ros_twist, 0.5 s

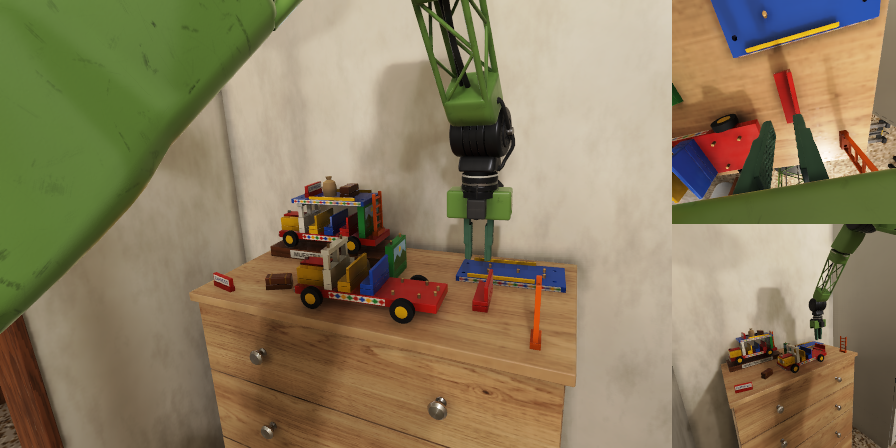R 926 -92 90, 0 0 -100, 6 -100 0, 24. Base. Camera 148 -239 391, 83 49 -27, 49 -87 -8

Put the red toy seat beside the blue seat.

twist: {linear: {x: 0.012, y: -0.035, z: -0.049}, angular: {x: 0.00, y: 0.00, z: 0.00}}
gripper: {position: 0.024}
cmd_vel: {linear: {x: 0.000, y: 0.000}, angular: {z: 0.000}}
